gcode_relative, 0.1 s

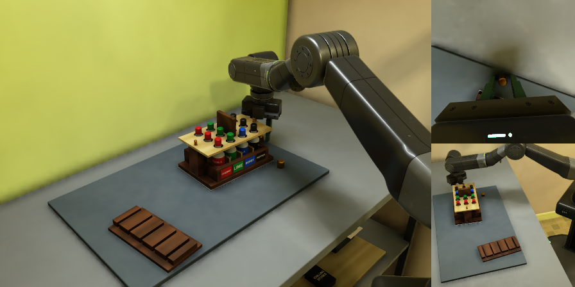R 361 -694 31, 0 0 -100, -96 27 0, 33. Base. Camera 396 431 621, 8 -87 -48, -100 -8 -2

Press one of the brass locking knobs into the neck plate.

G91 G1 X0.0 Y0.0 Z0.0 A0.0 B0.0 C0.0 S0.0
